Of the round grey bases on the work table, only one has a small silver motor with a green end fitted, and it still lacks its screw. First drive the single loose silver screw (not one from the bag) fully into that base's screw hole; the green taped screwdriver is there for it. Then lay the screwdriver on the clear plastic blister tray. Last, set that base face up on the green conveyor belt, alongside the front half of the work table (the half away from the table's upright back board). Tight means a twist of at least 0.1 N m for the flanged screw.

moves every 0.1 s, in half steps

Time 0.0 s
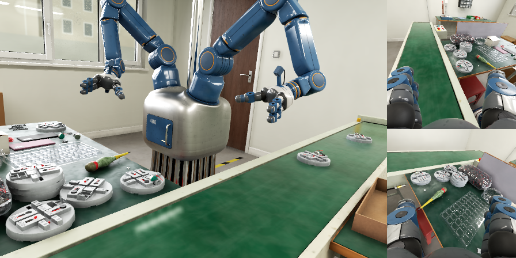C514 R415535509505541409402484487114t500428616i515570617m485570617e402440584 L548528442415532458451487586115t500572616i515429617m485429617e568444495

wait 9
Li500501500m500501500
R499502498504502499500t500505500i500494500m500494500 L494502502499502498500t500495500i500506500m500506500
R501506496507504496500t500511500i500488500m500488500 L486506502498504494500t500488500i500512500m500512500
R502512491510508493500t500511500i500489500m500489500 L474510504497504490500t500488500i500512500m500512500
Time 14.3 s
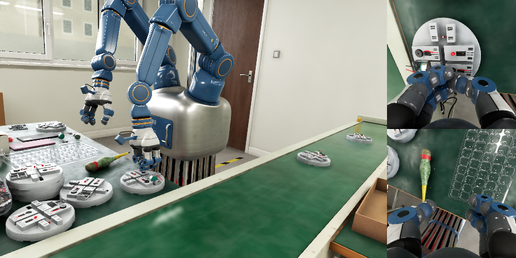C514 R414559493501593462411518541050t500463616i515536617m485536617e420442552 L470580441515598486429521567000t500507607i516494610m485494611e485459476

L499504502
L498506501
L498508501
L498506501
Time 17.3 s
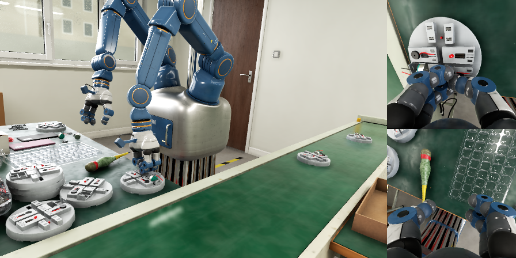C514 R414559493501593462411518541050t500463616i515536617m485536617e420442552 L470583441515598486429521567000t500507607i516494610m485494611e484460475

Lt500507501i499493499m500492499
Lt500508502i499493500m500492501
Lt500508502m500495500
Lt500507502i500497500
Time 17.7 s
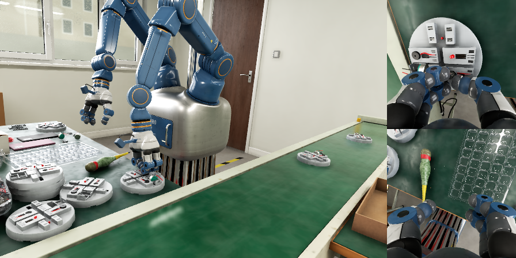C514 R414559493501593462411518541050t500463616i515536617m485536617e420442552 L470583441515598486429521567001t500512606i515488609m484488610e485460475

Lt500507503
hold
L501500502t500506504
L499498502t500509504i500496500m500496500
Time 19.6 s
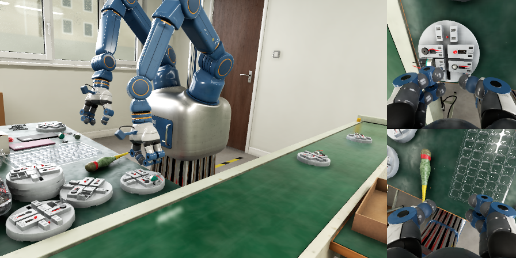C514 R414559493501593462411518541050t500463616i515536617m485536617e420442552 L470576441515598486427521565023t500524608i515478609m484478609e488456477

L501486502499484502500t500516502i500484502m500484502
R502500499 L502480501499478502500i500486502m500486502
R506504494504500501500 L504474501499470502500
R512510486509500502500 L502472501499466502500e518484503
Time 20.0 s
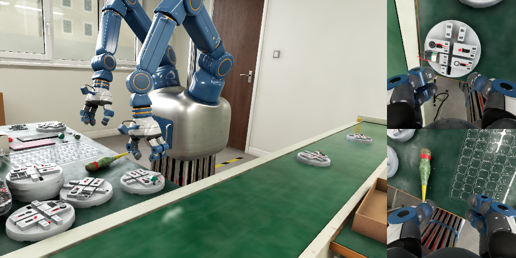C514 R415560492501593464410516541050t500463616i515536617m485536617e421442551 L470571441516598488416520550050t500537610i515464611m484464611e489453478

R523518474515502500500 L504470499499464504500t500502500e525484499
R530526462521504500500 L506470498499464504500e527484498
R539532450527502500500 L504470499497464503500e521484502
R546538446532502501500 L504470501497464503500e520486502
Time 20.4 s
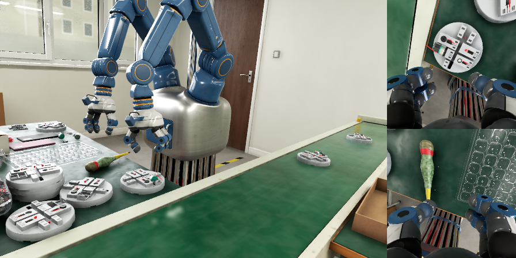C514 R422566483501598481411509545050t500463616i515536617m485536617e434448538 L471565441516598491405518524053t500539610i515463611m484463611e494449478

R548540444534502500500 L502470501499464502500e521486502
R548538444532504501500 L502470499499464502500
R543534449528502502500 L502470499499464504500
R535530458523502501500 L502470501499466504500e523486501
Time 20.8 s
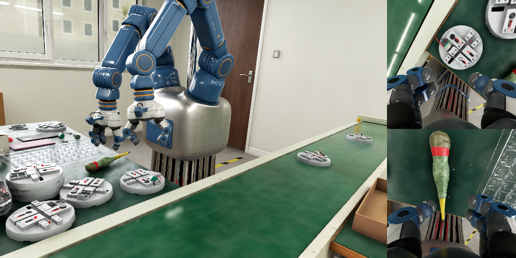C514 R432574471500600505412498548050t500463616i515536617m485536617e449465523 L472558441515599494401515497053t500539610i515463611m484463611e498446479

R524522470516502499500 L504470501499466502500e523488501
R515514481510500499500 L504470499499464502500e522488504
R506506492504500501500 L504470501499464502500e522488504
L504470501497464503500e521486506
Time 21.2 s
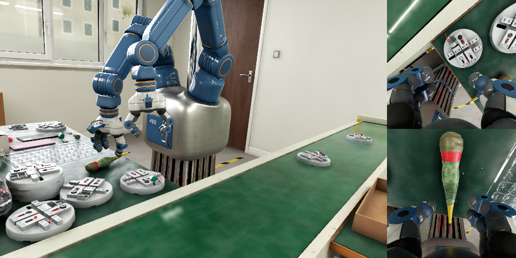C514 R435577467500599512412494548050t500463616i515536617m485536617e452475519 L472552441514599497405513470053t500539610i515463611m484463611e503443480

L502470501497464503500e519486507
L504470501499464504500e522488504
L504470499499466504500e521488506
L504470499499466502500e519490507
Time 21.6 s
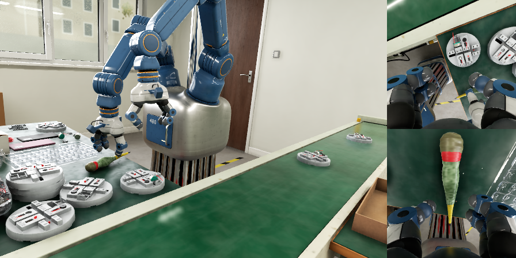C514 R435577467500599512412494548050t500463616i515536617m485536617e452475519 L473545441512599499417509446053t500539610i515463611m484463611e508440481

L502470501499464502500e521490506
L502470501499464502500
L502470501499464504500
L504470501497464505500
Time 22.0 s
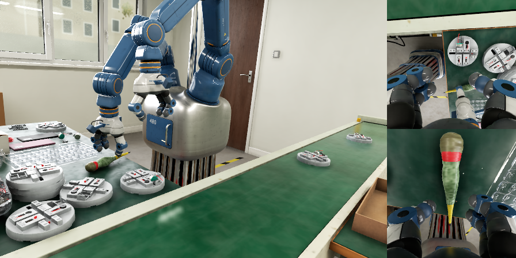C514 R435577467500599511412494548050t500463616i515536617m485536617e452475519 L474539441509600501435506424053t500539610i515463611m484463611e512437483

L504470501497466503500
L504470501499466502500e519490507
L504470499499464502500e521492506
L504470499499464502500
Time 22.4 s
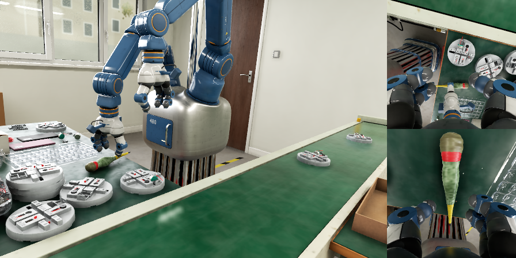C514 R435577467500599511412494548050t500463616i515536617m485536617e452475519 L475532440507600501458504410053t500539610i515463611m484463611e515435486

L502470501499464504500
L502470501499464504500
L504470501497466503500
L504470501497466503500
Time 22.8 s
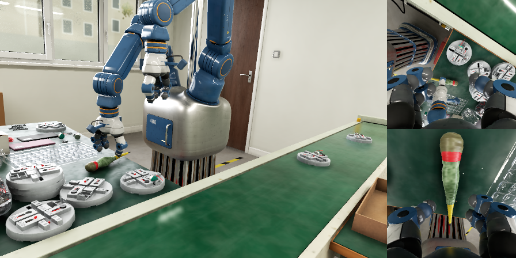C514 R435577467500599511412494548050t500463616i515536617m485536617e452475519 L475525441503600501483501401053t500539610i515463611m484463611e518432489

L502470501499464502500
L504470501499464502500
L504474499499468502500
L502478499499474502500
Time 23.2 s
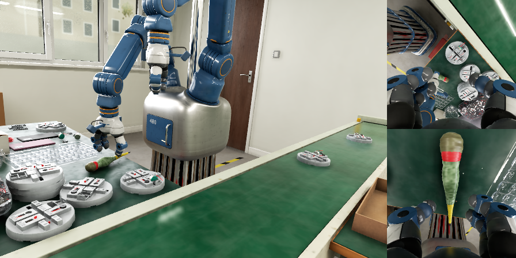C514 R435577467500599511412494548050t500463616i515536617m485536617e452475519 L476520441501600500509500400053t500539610i515463611m484463611e520429492

L500484500499482502500
L501490502501488502500
L502494501
hold
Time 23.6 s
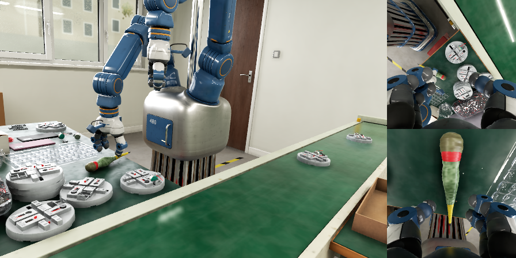C514 R435577467500599511412494548050t500463616i515536617m485536617e452475519 L476518441500600501517501401053t500539610i515463611m484463611e521429493

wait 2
Lt500502501i500498501m500498501
Lt500510506i500491505m500491505
Lt500521509i500479508m500479508
Lt500528506i500473506m500473506
Lt500523502i500475502m500475502
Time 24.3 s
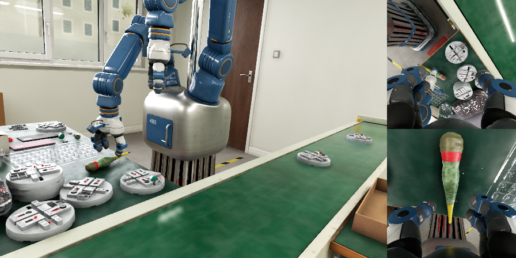C514 R435577467500599511412494548050t500463616i515536617m485536617e452475519 L476518441500600501516501401088t500556619i515446619m484446619e521429493

hold
Lt500507497i500492498m500492498
Lt500504498
hold
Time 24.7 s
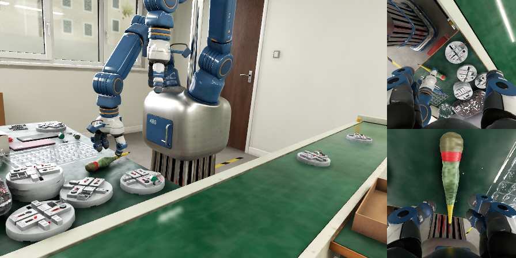C514 R435577467500599511412494548050t500463616i515536617m485536617e452475519 L476518441500600501516501401115t500571616i515430617m484430618e521429493

R501502502
R501506502
R501514504
R503522503
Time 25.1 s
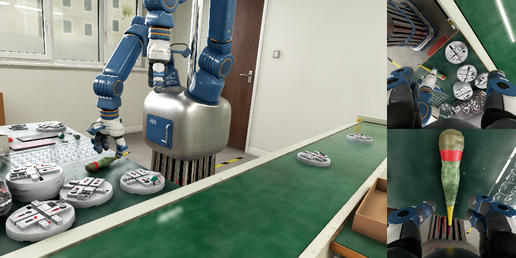C514 R435579468500599511412494548050t500463616i515536617m485536617e452476519 L476518441500600501516501401115t500572616i515430617m484430617e521429493

R503528503
R501528502
R501524502
R501516502
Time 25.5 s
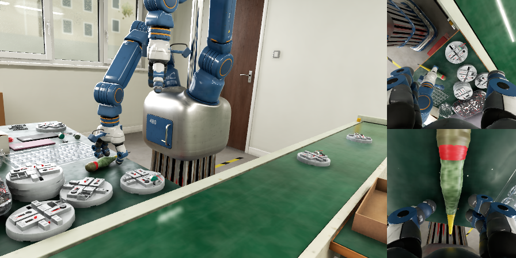C514 R435585468500599512412494548050t500463616i515536617m485536617e451480518 L476518441500600501516501401115t500572616i515430617m484429617e521429493

R500510500
hold
hold
Rt500503500i500498501m500498501
Rt500505500i500496501m500496501 L500500500
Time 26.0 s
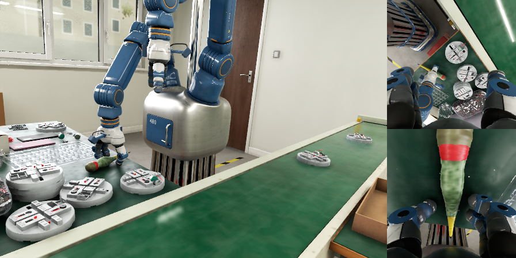C514 R435586468500599511412495548049t500464616i515535617m485535617e451481518 L476518441500600501516501401115t500572616i515430617m484429617e521429493

Rt500505500
Rt500506500i500495500m500495500
R499500502t500506500i500494500m500494500
Rt500506500i500494500m500494500
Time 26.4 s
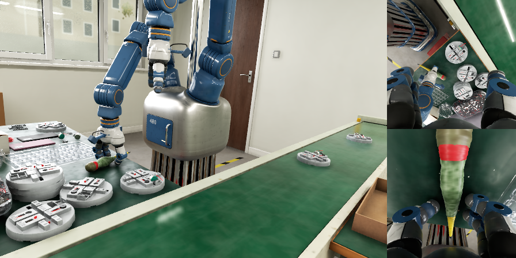C514 R435586468500599511412495548038t500469616i515530618m485530618e451481518 L476518441500600501516501401115t500572616i515430617m484429617e521429493

Rt500506500i500494500m500494500
Rt500506500i500494500m500494500
Rt500506500i500494500m500494500
Rt500506499i500494499m500494499
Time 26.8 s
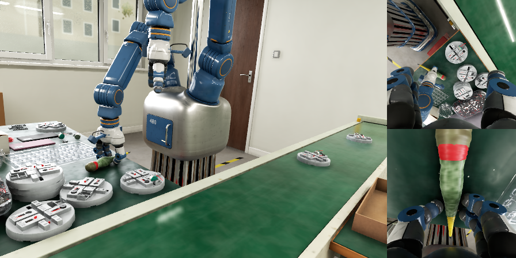C514 R435586468500599511412494548026t500475616i515524618m485524618e451481518 L476518441500600501516501401115t500572616i515430617m484429617e521429493

Rt500506499i500494499m500494499
Rt500506500i500494500m500494500
Rt500504500i500495500m500495500
Rt500499500i500500499m500495500
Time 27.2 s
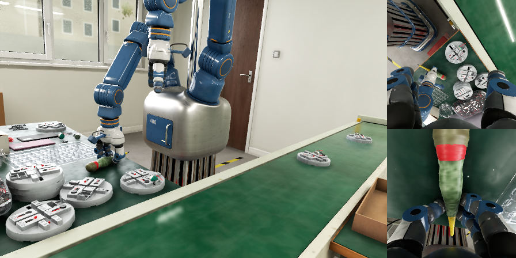C514 R435586468500599511412494548017t500480617i515521619m485519618e451481518 L476518441500600501516501401115t500572616i515430617m484429617e521429493

Ri500500499m500494499
Rt500506497i500494497m500496498
Rt500515492i500487494m500491495
Rt500522486i500481490m500486491
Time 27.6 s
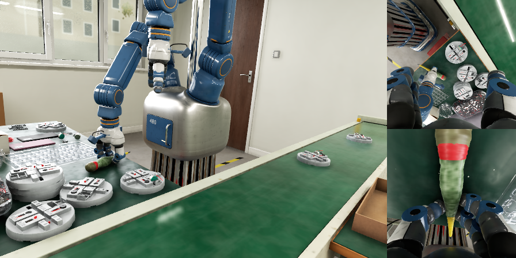C514 R435586468500599511412494548015t500480616i515520617m485516617e451481518 L476518441500600501516501401115t500572616i515430617m484429617e521429493

Rt500523484i500480488m500484489
hold
Rt500521485
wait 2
R501490502 Lt500495500i500506500m500506500
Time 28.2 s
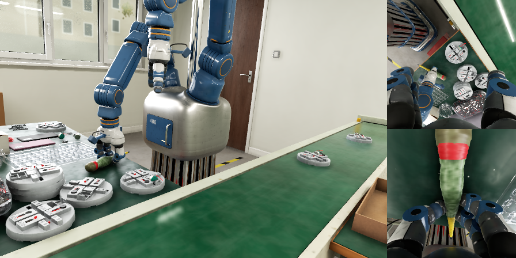C514 R435586468500599511412494548013t500482615i516520617m485516617e451481518 L476518441500600501516501401115t500572616i515430617m484429617e521429493

R503480503 Lt500488500i500512500m500511500
R506464505 Lt500488500i500512500m500511500
R509454508498498501500 Lt500489499i500511499m500510499
R511448507494496500500 Lt500489500i500511500m500510500
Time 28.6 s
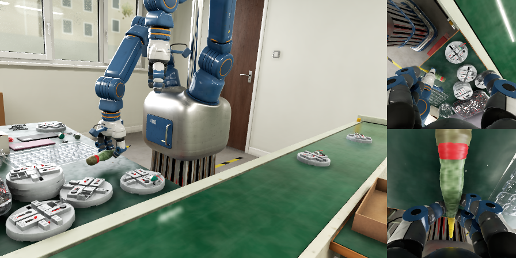C514 R436579469500599511412495547013t500482615i516520617m485516617e453474519 L476518441500600501516501401096t500560616i515442617m484441618e521429493

R512450507489492499500 Lt500489500i500512500m500511500
R515458502481488499500 Lt500488500i500513500m500511500
R516470497477486499500 Lt500489500i500512500m500511500
R515478495472482498500 Lt500489500i500511500m500511500
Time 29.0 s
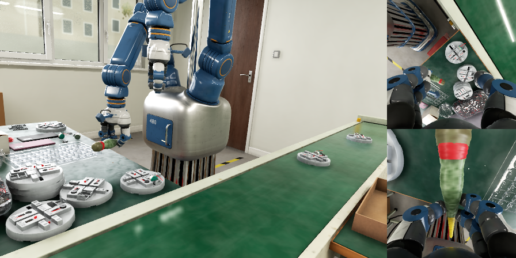C514 R439570470500600498409501540013t500482615i516520617m485516617e453462524 L476518441500600501516501401071t500547616i515455617m484453618e521429493

R515482495470480499500 Lt500495500i500505500m500507500
R515484495468482499500 Lt500495500i500505500m500505500
R515484495468482499500 Lt500499500i500501500m500501500
R517482495470480499500 Lt500494499i500504499m500504499
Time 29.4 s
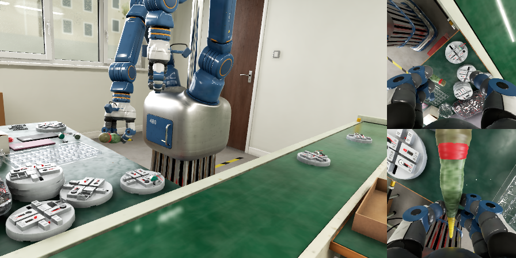C514 R443567469503597475404509525013t500482615i516520617m485516617e448453530 L476518441500600501516501401058t500541616i515461617m484460618e521429493

R515482493470480499500 Lt500498500i500501500m500503500
R515482493468482499500 Lt500496499i500503499m500504499
R515484495468482499500 Lt500501500i500500501m500501500
R515484495468480499500 Lt500501500
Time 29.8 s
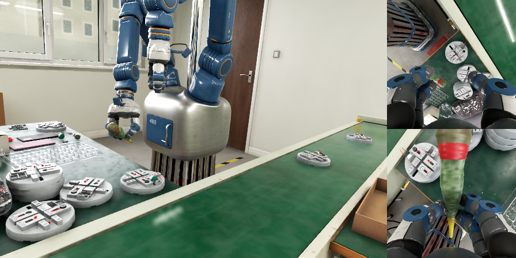C514 R446563467508588454401514508013t500482615i516520617m485516617e437450535 L476518441500600501516501401053t500538616i515463617m484463617e521429493

R515482495468480499500 Lt500501500i500499500
R515484495470480499500
R517484495470480499500
R517484495468482499500
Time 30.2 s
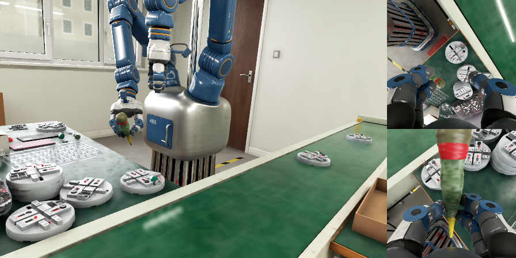C514 R449560466517576437401514490013t500482615i515520617m485516617e424453539 L476518441500600501516501401054t500539616i515462617m484462617e521429493

R515484493468482497500
R515484493468480497500e446532514
R515484495470480499500
R517484495470480499500
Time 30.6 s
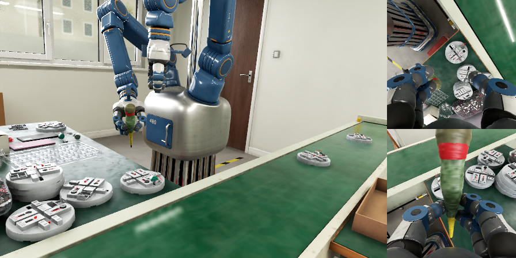C514 R453556465528559424404510473013t500482615i515520617m485516617e413460541 L476518441500600501516501401054t500539616i515462617m484462617e521429493

R517484493468480499500
R516486491468482497500
R518488484470484497500
R523494472472488496500
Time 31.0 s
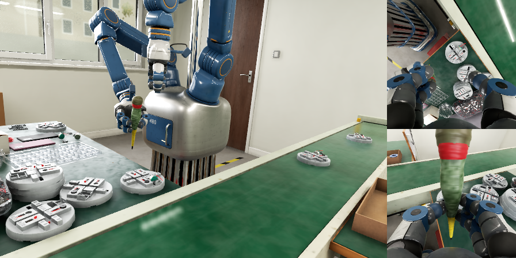C514 R456553462539540417409503459013t500482615i515520617m485516617e405470543 L476518441500600501516501401054t500539616i515462617m484462617e521429493

R528498460474490495500
R531504445475494493500
R537506435477498492500
R535508437479500492500
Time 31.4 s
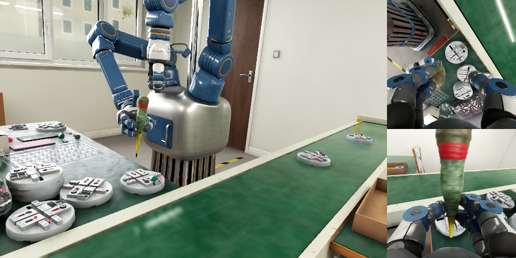C514 R463554450545521413411499454013t500482615i516520617m485516617e405485537 L476518441500600501516501401054t500539616i515462617m484462617e521429493

R530508447483500493500
R522506462488500495500e526536475
R513504475493500498500e520518483
hold
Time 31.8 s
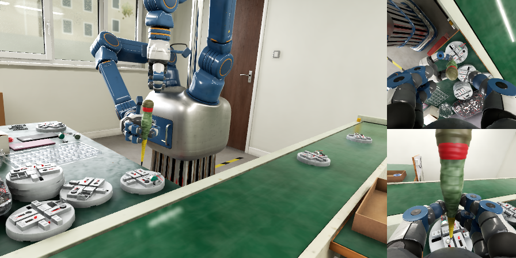C514 R468555441546511412411497454013t500482615i516520617m485516617e410494532 L476518441500600501516501401054t500539616i515462617m484462617e521429493

R501498498
hold
hold
hold
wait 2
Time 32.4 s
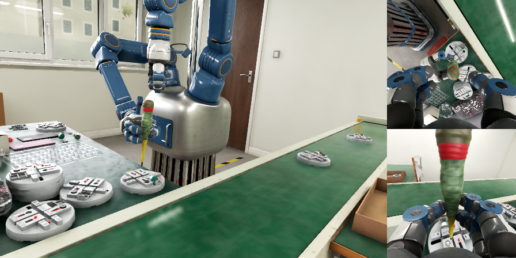C514 R468555441545511412411497454013t500482615i516520617m485516617e411494531 L476518441500600501516501401054t500539616i515462617m484462617e521428493

L496504499
L491508498499500502500
L486516496
L481522493499500504500
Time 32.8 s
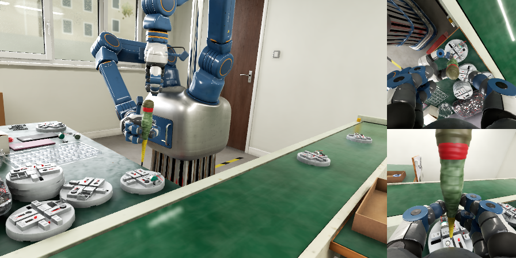C514 R468555441545511412411497454013t500482615i516520617m485516617e411494531 L474520440499600500516500401054t500539616i515462617m484462617e519429492

L479530492e493518477
L482536495501500504500e498522473
L488542495e498522473
L493544498e499520475
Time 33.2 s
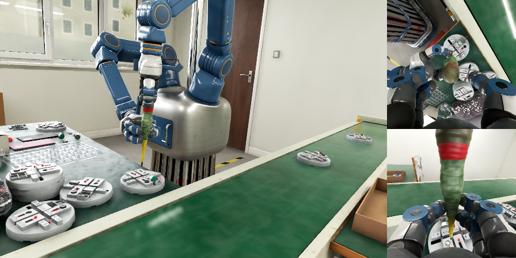C514 R468555441545511412411497454013t500482615i516520617m485516617e411494532 L470529438496600501516501401054t500539616i515462617m484462617e518434486

L496548501e501522475
L497548503e503522474
L499546502e501522477
L498540501499500502500
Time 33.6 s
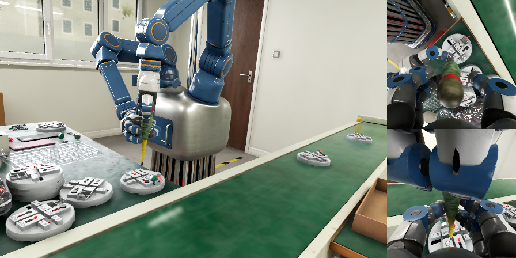C514 R468555441545511412411497454013t500482615i516520617m485516617e411494531 L469540439496600501516501401054t500539616i515462617m484462617e518439481

L498530501
L500518500500500500500
L501508502
hold
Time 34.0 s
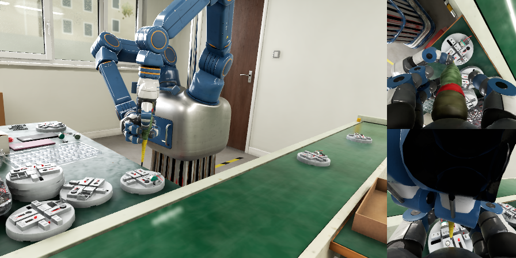C514 R468555441545511412411497454013t500482615i516520617m485516617e411494532 L469543439496600500516501401054t500539616i515462617m484462617e517441479

hold
Lt500498500i500502500m500503500
Lt500495500i500504500m500505500
hold
Lt500495500i500504500m500505500
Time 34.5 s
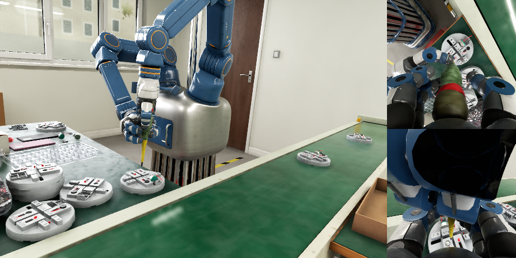C514 R468555441545511412411497454013t500482615i516520617m485516617e411494532 L469543439496600500516501401047t500535616i515465617m484466617e517441479

Lt500495500i500504500m500505500
Lt500495500i500504500m500505500
Lt500495500i500504500m500505500
Lt500495500i500504500m500505500
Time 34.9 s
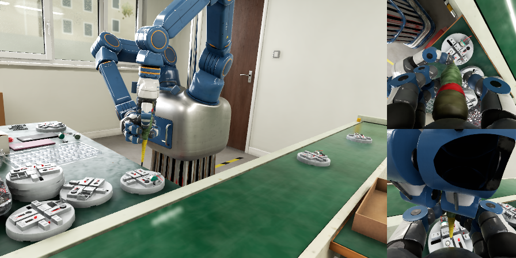C514 R468555441545511412411497454013t500482615i516520617m485516617e411494532 L469543439496600500516501401037t500530616i515469617m484471617e517441479

Rt500520486i499479488m501484489 Lt500495500i500504500m500505500
Lt500495500i500504500m500505500
Lt500495500i500504500m500505500
Lt500501500i500504500m500505500
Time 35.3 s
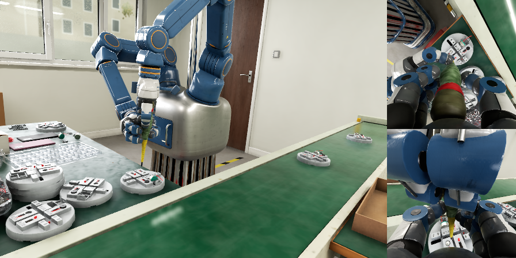C514 R468555441545511412411497454013t500481615i516519617m485516617e411494532 L469543439496600500516501401028t500525616i515473617m484476617e517441479

Li500504500m500505500
Lt500502500i500504500m500505500
Li500504500m500505500
Li500504500m500506500
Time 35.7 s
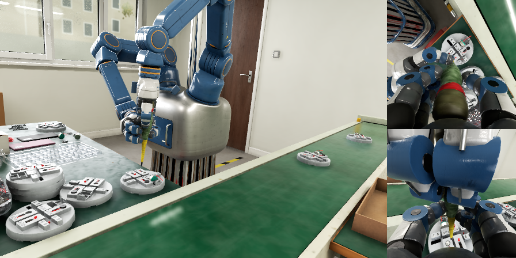C514 R468555441545511412411497454013t500481615i516519618m485516617e411494532 L469543439496600500516501401026t500527616i515477617m484481618e517441479

Li500504500m500506500
L502500499i500505500m500501499
Lt500495498i500503499m501504498
Lt500486493i500509495m501510493
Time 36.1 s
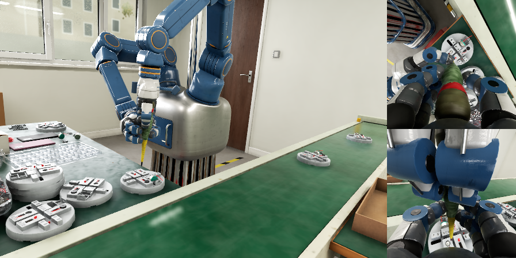C514 R468555441545511412411497454013t500481615i516519618m485516617e411494531 L469543439496600501516501401023t500527616i515479618m484483618e517441479

Lt500479488i500514491m501516490
Lt500485492i500512493m501512493
Lt500486492i499514492
Lt500485492i498517491m504507497
Lt500483490i498519489m504508495
Lt500482489m505508495
Li498520488m505508495
Li497520488
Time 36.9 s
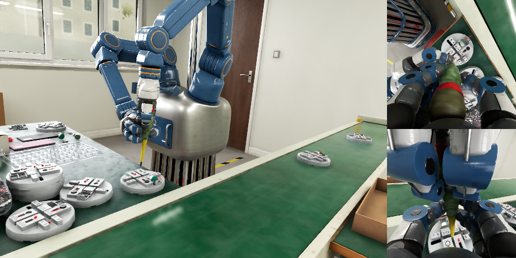C514 R468555441545511411411497454013t500481615i516519617m486516617e411494531 L469543439496600501517501401016t500523614i516479617m482490614e517441479

hold
L501496502
hold
Lm506507495
hold
Li496521487m507507496
hold
Rt500511494i498489495m500491495
Rt500501500i500499500m500499500
Rt500499500i500501500m500501500
Rt500499500i500502500m500502500 Lt500485492i495518489m508504498
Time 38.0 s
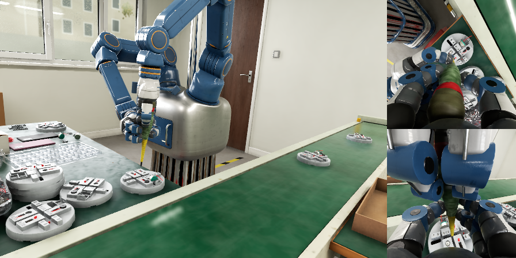C514 R468555441545511412411497454016t500479616i517520618m486517617e411494532 L469543439496600500516501401016t500523614i516479617m483490615e517441479

Rt500499499i500502499m500502499 Lt500488494i494516490m508501499
Rt500498499i500503499m500503499
Rt500492499i499508500m500509500 Li494517490m509502499
Rt500484499i499513500m499515501
